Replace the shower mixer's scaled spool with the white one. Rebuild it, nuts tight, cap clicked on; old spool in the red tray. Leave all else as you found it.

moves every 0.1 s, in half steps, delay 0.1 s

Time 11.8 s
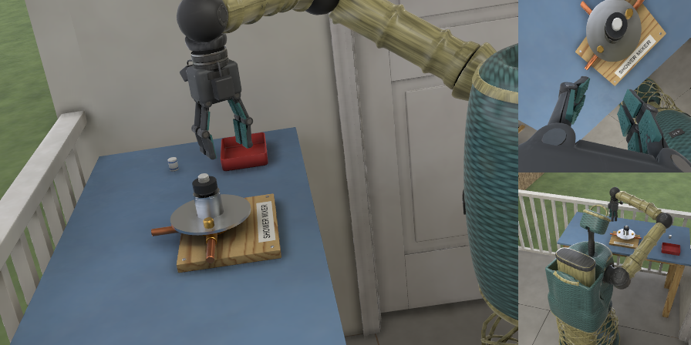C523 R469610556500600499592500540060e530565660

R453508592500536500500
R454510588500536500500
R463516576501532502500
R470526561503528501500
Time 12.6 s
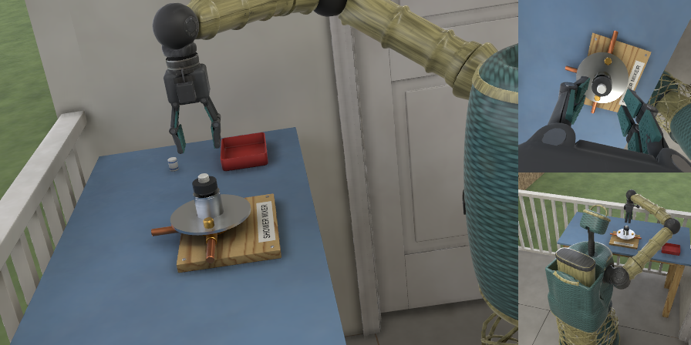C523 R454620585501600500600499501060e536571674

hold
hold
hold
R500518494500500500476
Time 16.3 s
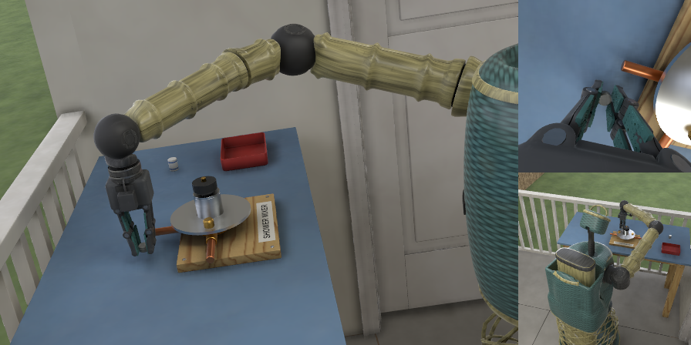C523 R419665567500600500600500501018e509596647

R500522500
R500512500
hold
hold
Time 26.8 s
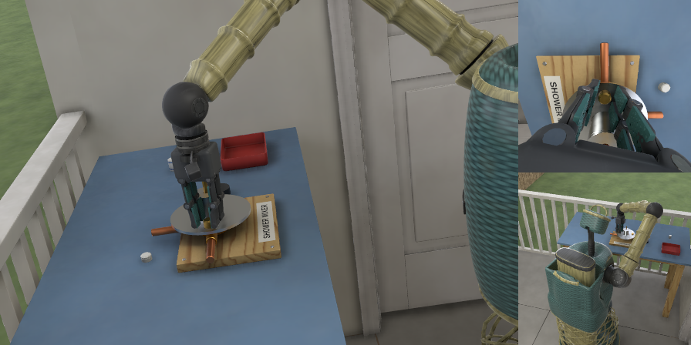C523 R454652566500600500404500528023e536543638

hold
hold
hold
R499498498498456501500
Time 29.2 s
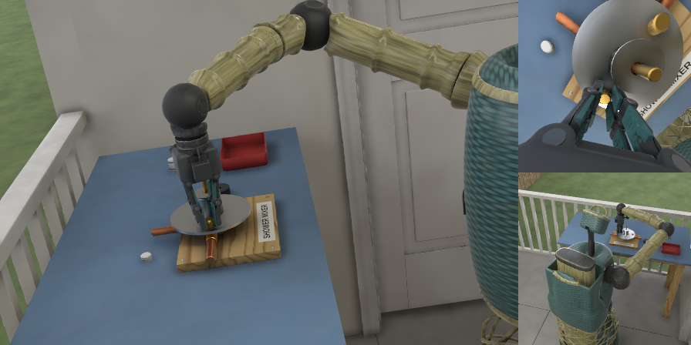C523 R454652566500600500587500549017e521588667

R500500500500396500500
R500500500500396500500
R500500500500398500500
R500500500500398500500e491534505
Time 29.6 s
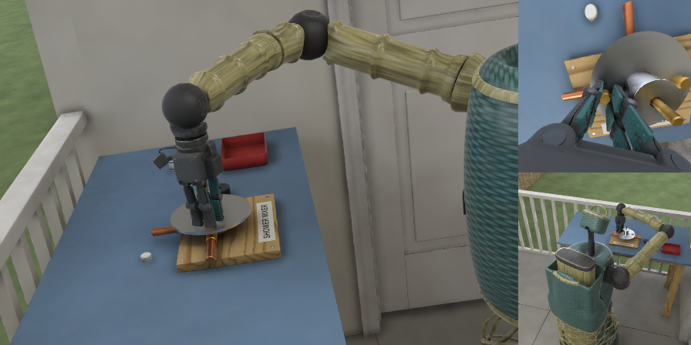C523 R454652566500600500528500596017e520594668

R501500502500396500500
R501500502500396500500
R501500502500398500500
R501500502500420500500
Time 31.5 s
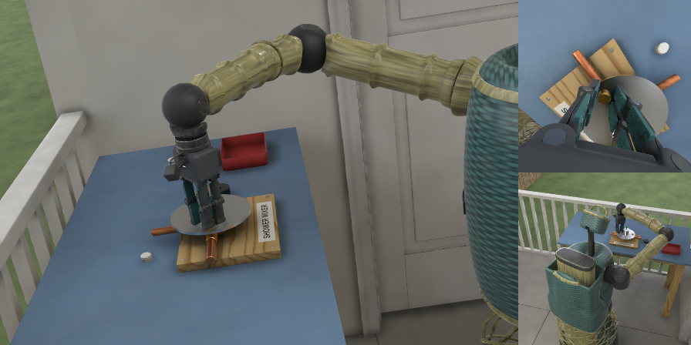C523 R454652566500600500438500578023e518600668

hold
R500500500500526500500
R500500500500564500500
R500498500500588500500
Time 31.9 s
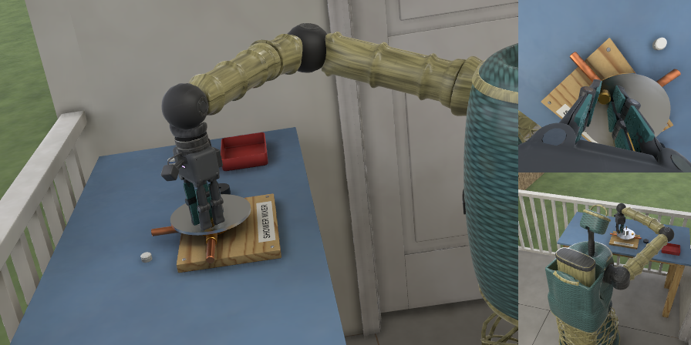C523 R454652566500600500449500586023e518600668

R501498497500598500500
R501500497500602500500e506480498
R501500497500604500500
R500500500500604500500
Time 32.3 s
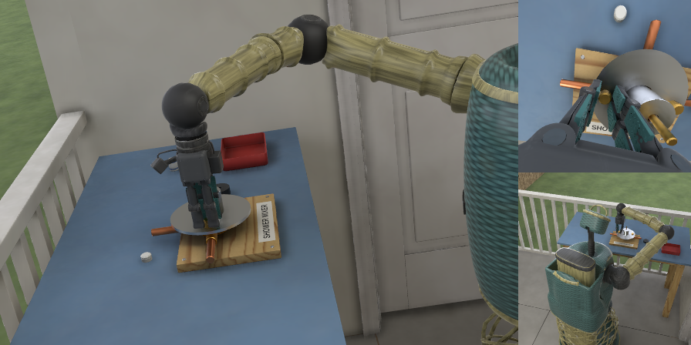C523 R454652566500600500530500596023e520594667

R500498500500606500500
R500498500500608500500
R499498498498606501500
R499500498500606500500e507474496
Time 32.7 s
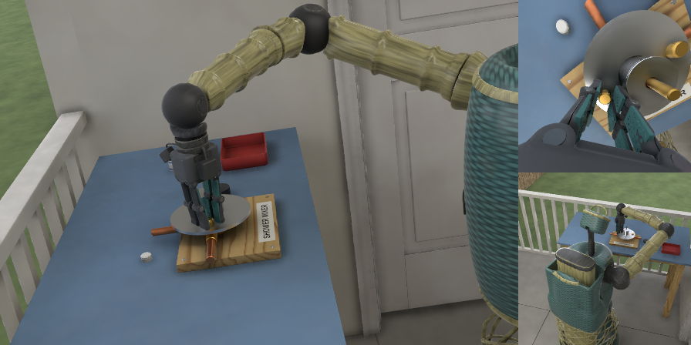C523 R454652566500600500584500554023e521589666

R502500499500608500500
R502500499500608500500
R500498500500606500500
R499498498500606500500
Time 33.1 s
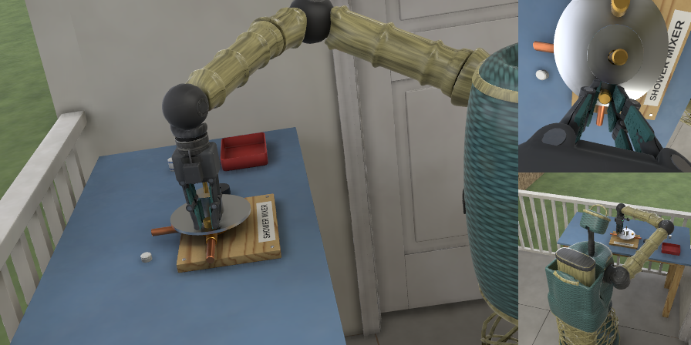C523 R454652566500600500595500468023e523580664

R500500500500606500500
R502498499500606500500
R500498500498608501500
R499498498500608500500
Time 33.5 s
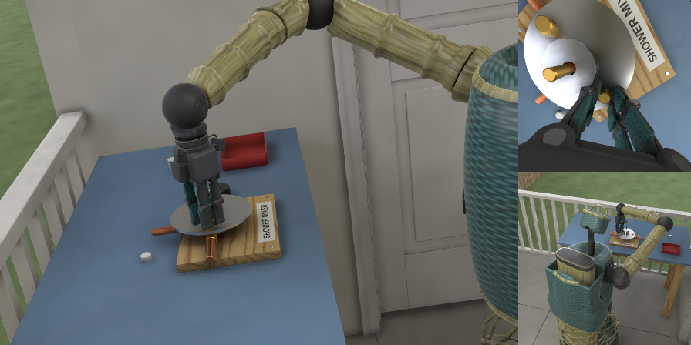C523 R454652566500600500553500415023e525574662

R500498500500608500500
R499498498500608500500e514462478
R502500499500610500500
R500500500500612500500
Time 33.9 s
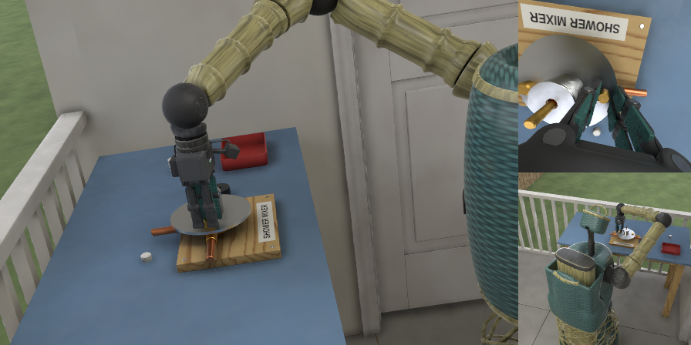C523 R454652566500600500475500403023e528565657

R501498497500612500500
R501498497500612500500
R500500500500612500500
R500500500500612500500
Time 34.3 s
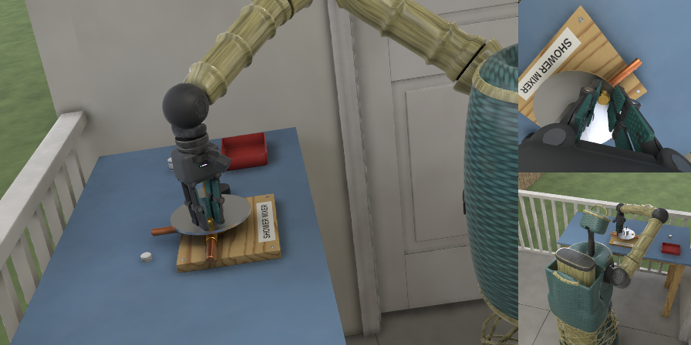C523 R454652566500600500407500464023e533552647

R500498500500594500500
R500498500500552500500
hold
hold
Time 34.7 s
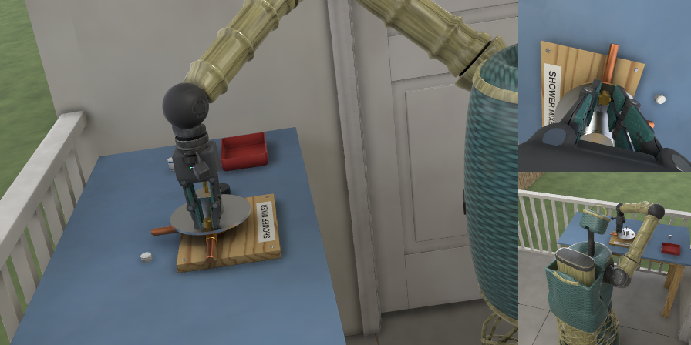C523 R454652566500600500400500507023e535546642

hold
R501498497500500500477
hold
R500500500
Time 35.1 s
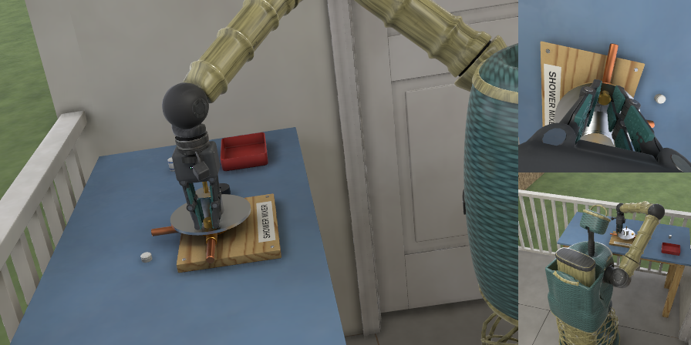C523 R454652566500600500400500507020e535546642

hold
R501500496500482500500
R499500496500440500500
R499500498500404500500
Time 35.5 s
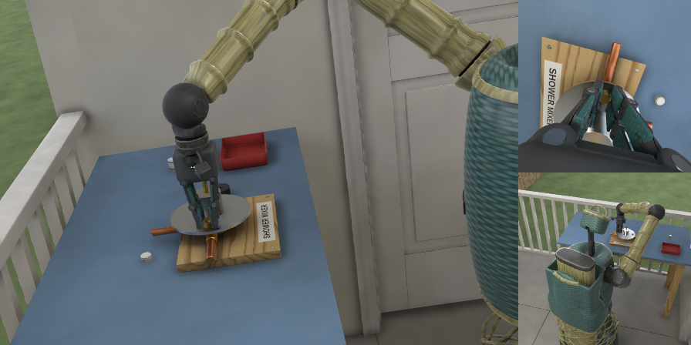C523 R454652567500600501400500497017e535547643

R499500498498388501500
R499500498498386501500
R499500498498386501500
R499500496498386501500
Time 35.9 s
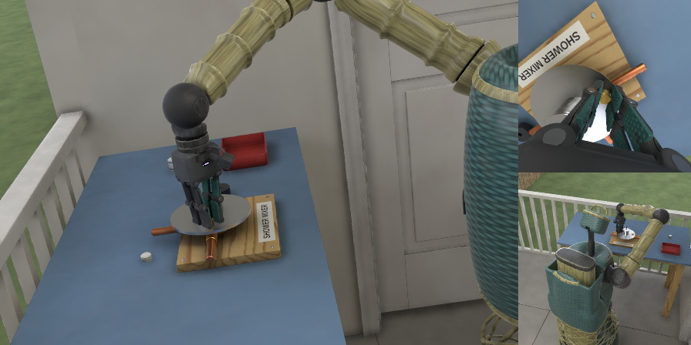C523 R454652566500600501433500426017e531557651

R499500496498386501500
R499500496500386500500
R499500496500388500500
R499500496498392501500
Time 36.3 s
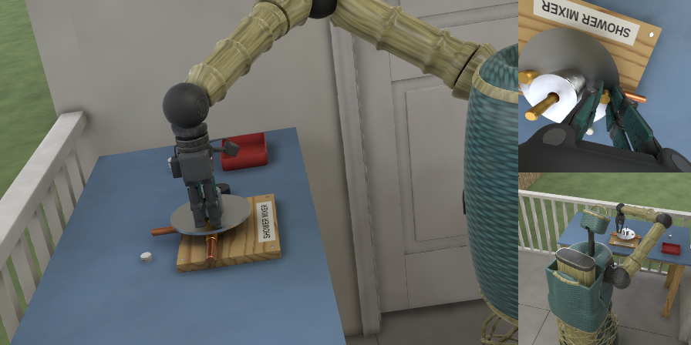C523 R454652566500600501520501402017e527569659

R499500498497392499500
R499500498497392499500
R499500498500390500500
R499500496500390500500
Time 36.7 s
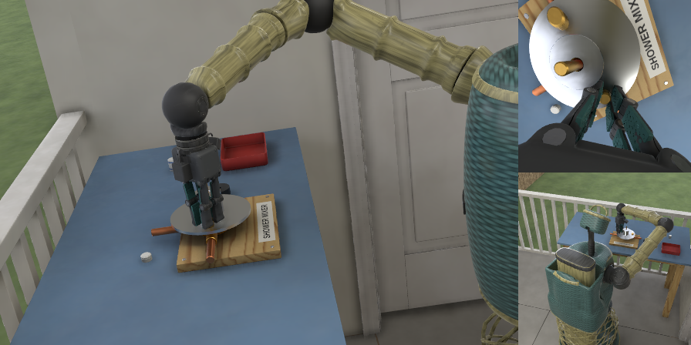C523 R454652566500600500578500438017e525576663

R499500496498392501500
R499500498498392501500
R499500498500392500500
R499500498500392500500e489542510
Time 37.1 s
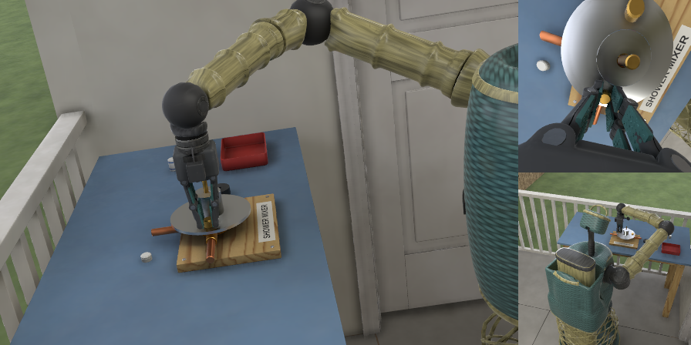C523 R454652566500600500599500513017e522583665

R499500498500392500500
R499500498500392500500
R499500498500390500500
R499500498500390500500
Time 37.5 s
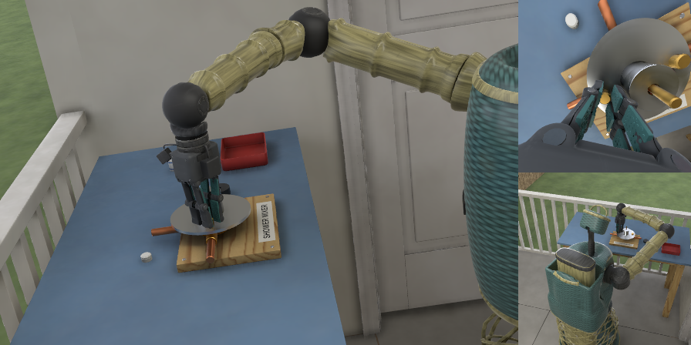C523 R454652566500600500552500586017e520592667

R499500498500392500500
R499500498500392500500
R499500498500392500500
R499500498500394500500e493530504
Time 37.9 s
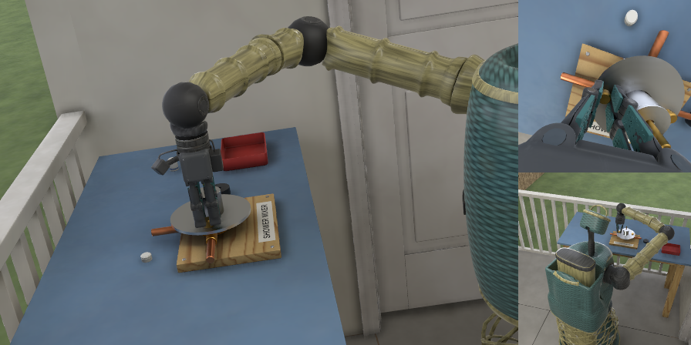C523 R454652566500600500475500597017e519597668

R499500498500412500500
R500500500500452500500
hold
hold
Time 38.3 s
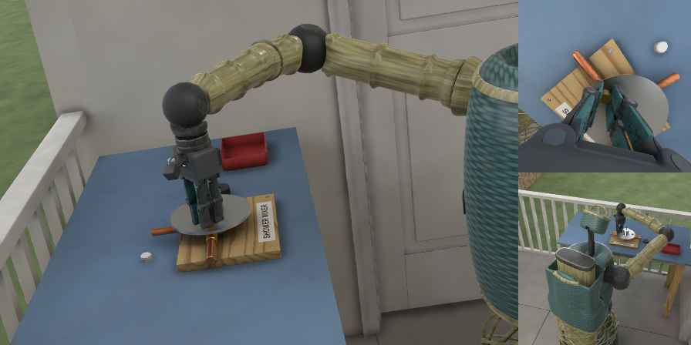C523 R454652566500600500439500579017e518601669

R499500498500500500510
R499500498500500500506
hold
hold
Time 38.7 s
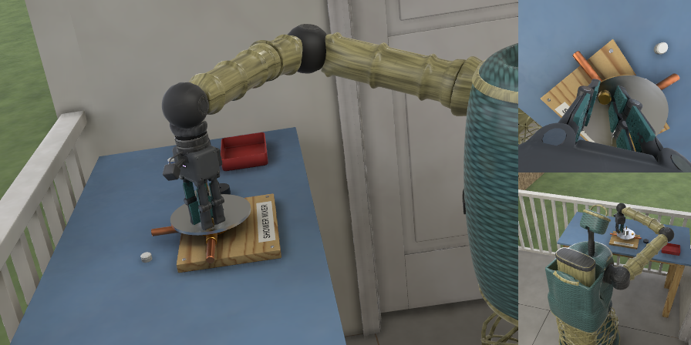C523 R454652566500600500439500579024e518601668

R500500500500502500500
R500500500500534500500
R500500500500574500500
R502498499500596500500e504484499
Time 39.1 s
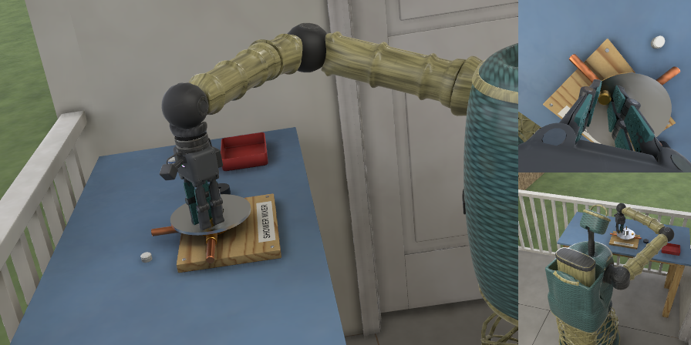C523 R454652566500600500454500589023e518600668

R502498499500604500500
R500500500500606500500
R500500500500608500500
R502500499499608498500
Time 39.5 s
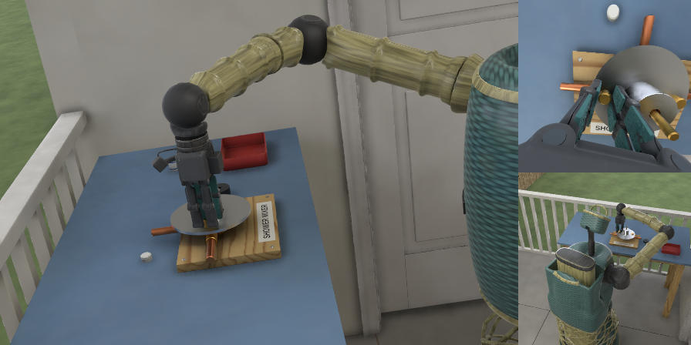C523 R454652566500600500529500596023e519595668

R499498498497606499500
R499498498500606500500
R501498497500606500500
R502500499500608500500e509472495
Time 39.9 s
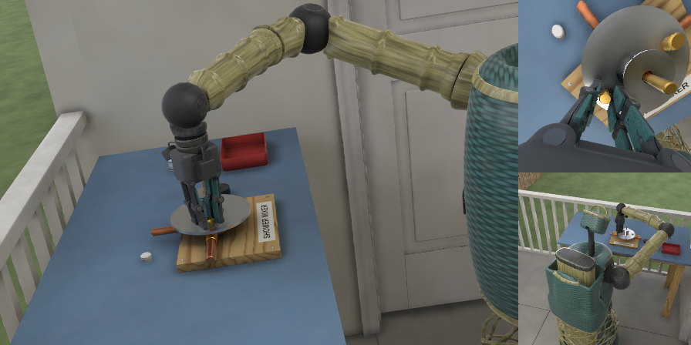C523 R454652566500600500593500537023e521587666

R500500500500608500500
R500500500500606500500
R500498500500606500500
R500498500500606500500
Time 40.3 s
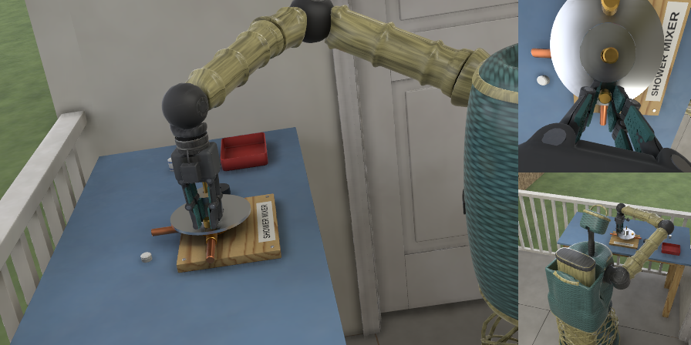C523 R454652566500600500591500459023e523580664

R500498500500608500500
R500500500500608500500e511468488
R499498498500606500500
R499500498500606500500
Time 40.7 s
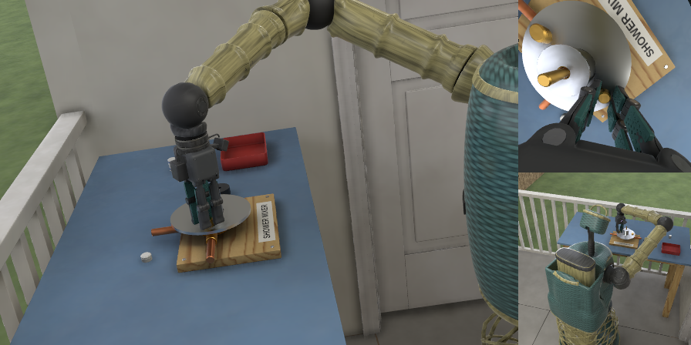C523 R454652566500600500543500410023e525574662

R501498497500608500500
R502498499500610500500
R500498500500612500500
R500500500500612500500
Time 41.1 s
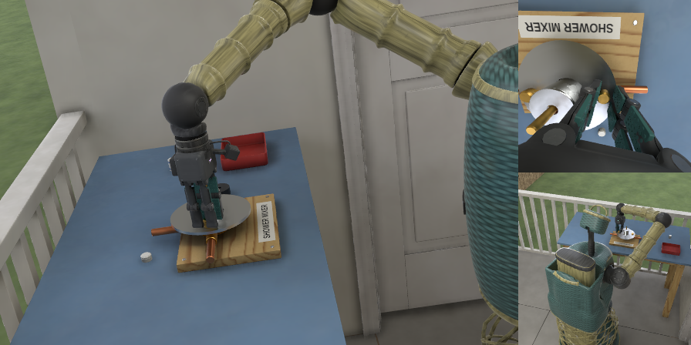C523 R454652566500600500455500411023e529562655

R501500497500612500500
R502498499500610500500
R500498500500574500500
R500498500500530500500
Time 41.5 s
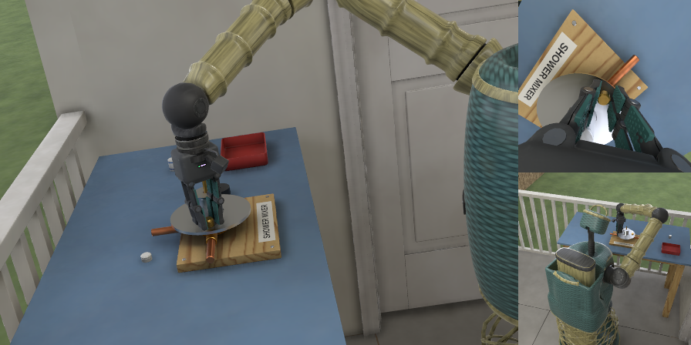C523 R454652566500600500407500464023e532553648

hold
hold
R499500498500500500477
hold
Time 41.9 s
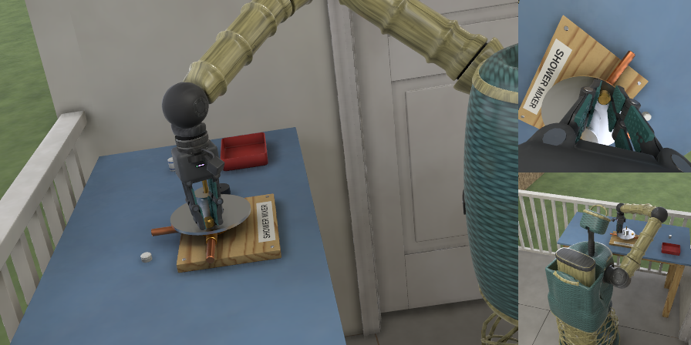C523 R454652566500600500406500466021e533553648

R500500500
hold
R498500501500496500500
R498500501500462500500
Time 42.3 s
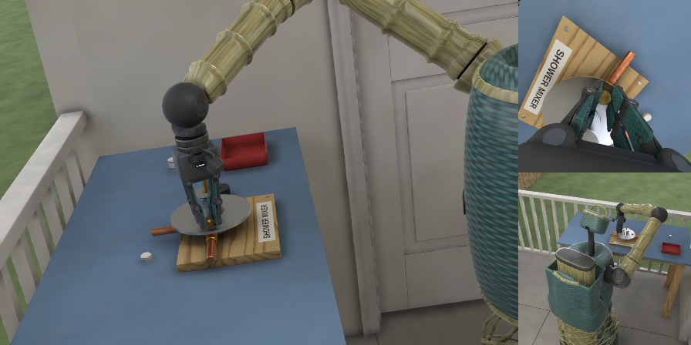C523 R454652566500600500406500466019e533553648

R498500501501418502500
R497500499500392500500
R497500499498386501500
R497500499498386501500
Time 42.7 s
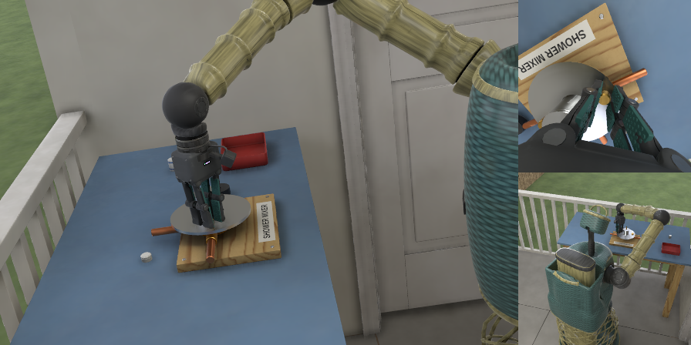C523 R454652566501600501450501413019e529561655

R497500499498386501500
R495500498498388501500
R495500498498390501500
R497500497498392501500
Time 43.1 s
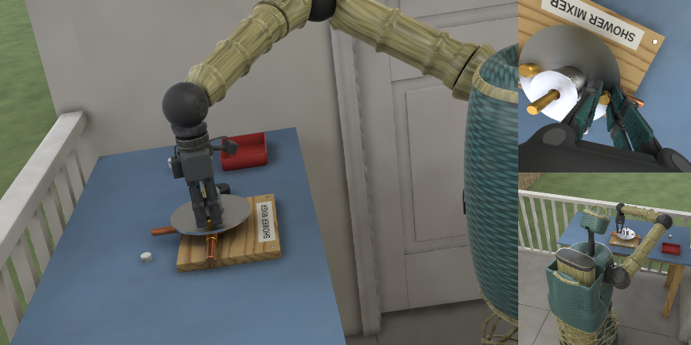C523 R454652567501600501530501405019e526571660

R497500497496392501500
R496500495496390501500
R496500495498390501500
R498500494498392501500
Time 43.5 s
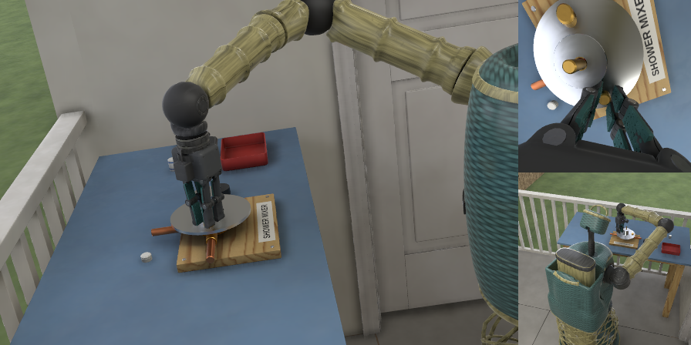C523 R454652567500600501584500446019e524577663

R498500494498392501500
R498500494497390499500e487544513
R500500494497392499500
R500500494497392499500
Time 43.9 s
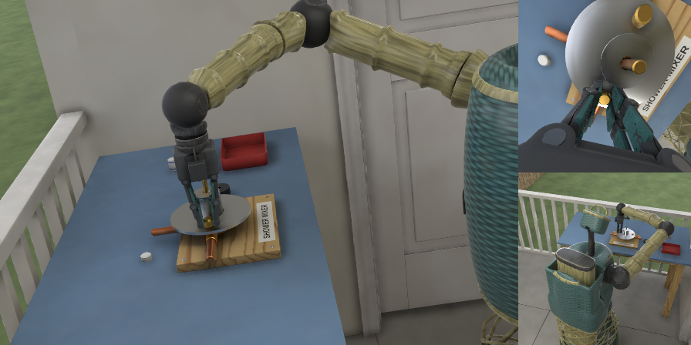C523 R454651567500600501595500532019e522587666

R500500494498390501500
R502500495498390501500
R502500495499392498500
R502500495499392498500e491536505
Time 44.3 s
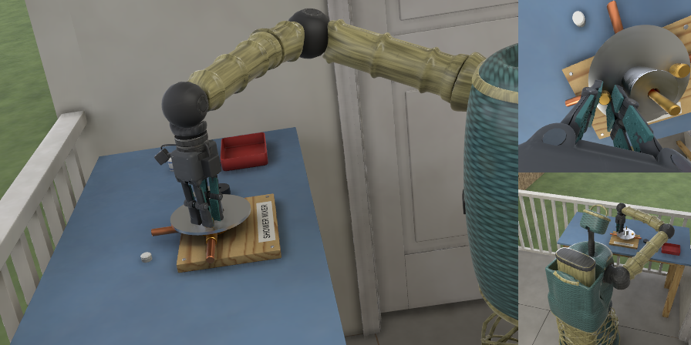C523 R454651566500600501543500590019e520593667

R503502497500390500500
R503502497500390500500
R504502499499394498500
R504502499499398498500
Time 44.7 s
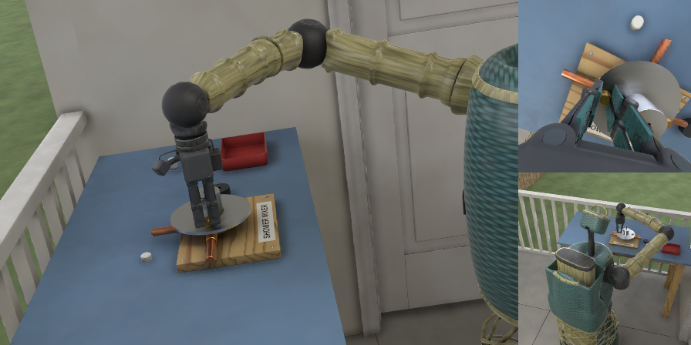C523 R454651566500600500466500594019e518599668

R504502499500430500500
R502502499500470500500
hold
R503502501
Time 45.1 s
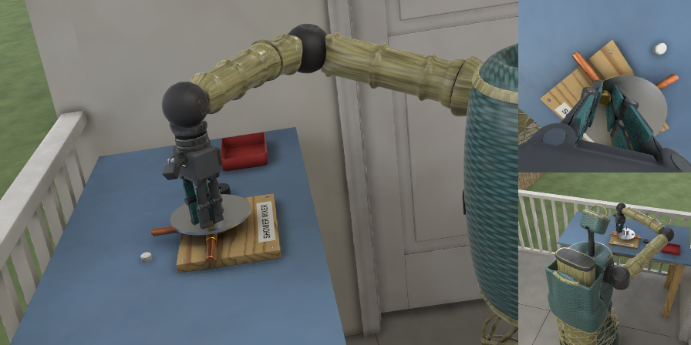C523 R454651566499600500439500579019e518600668

R500500500
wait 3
R500500500500500500510
R500500500500500500504
hold
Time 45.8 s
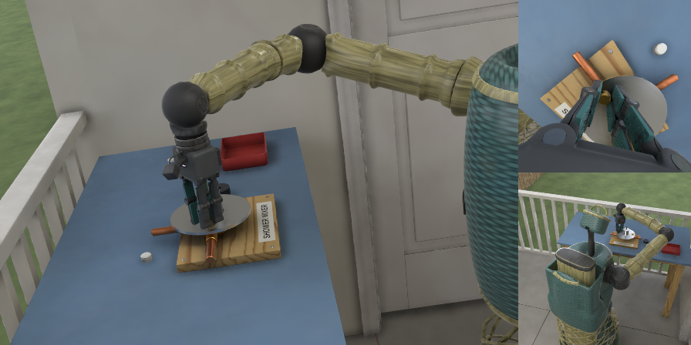C523 R454651566500600500439500579023e518601668

R502500499500526500500
R502500499499568498500
R502500499499594498500
R500500500500604500500
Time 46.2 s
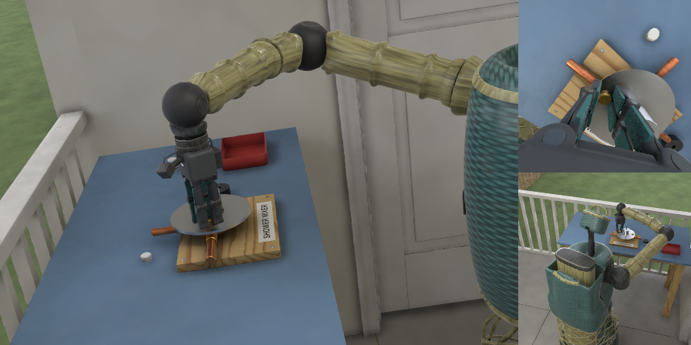C523 R454652566500600500476500597023e519598668

R500500500500606500500
R502498499500606500500e505478496
R502498499500606500500
R499498498500606500500
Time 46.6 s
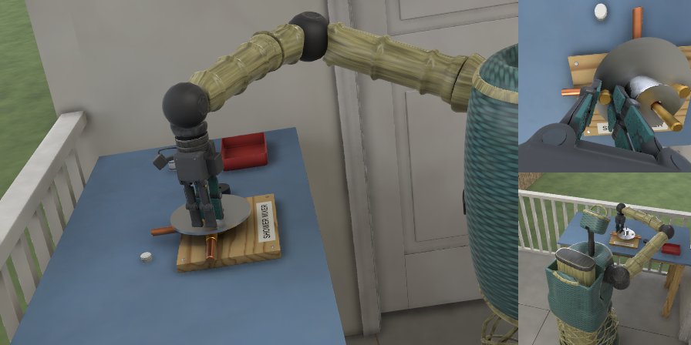C523 R454652566500600500553500585023e520592667

R499500498499608498500
R499500498499608498500
R500500500500606500500
R502498499500606500500
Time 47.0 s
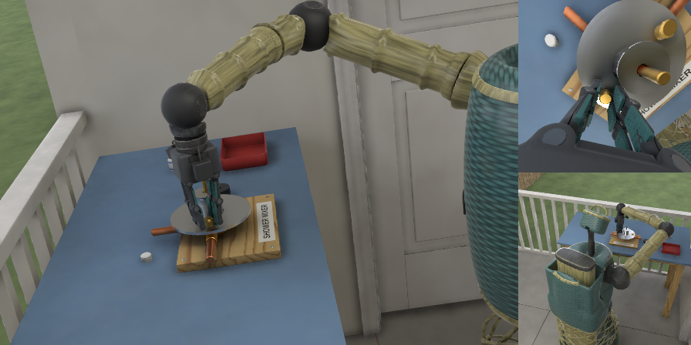C523 R454652566501600500595499531023e521587666

R502498499500608500500e510470492
R500498500500608500500
R500500500500606500500
R500498500500606500500
